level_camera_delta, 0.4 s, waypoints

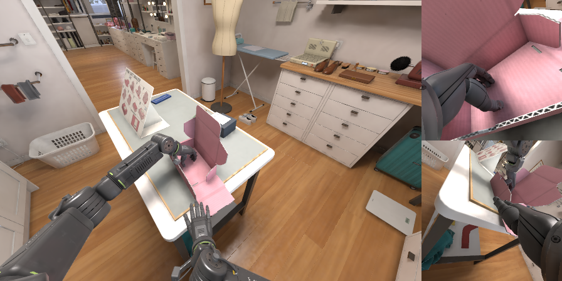R -47 599 185, -6 97 25, -19 -26 95, 25, tips 47 87 62, 23 121 81, 4 129 85, -14 119 85, -33 103 71. L -105 579 475, -1 100 -1, -74 -2 -68, 42, tips 13 -12 105, 17 -67 105, 3 -66 105, -11 -67 102, -23 -68 92. Base. Head 0 43. Camera 1403, 0 68 74, 100 0 0

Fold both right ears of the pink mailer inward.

R442518533500506499501t499501500i499499501m499501500r500503497 L498506500499500501503t500499500i500497501m500498501r500500500l500501500 B500500500
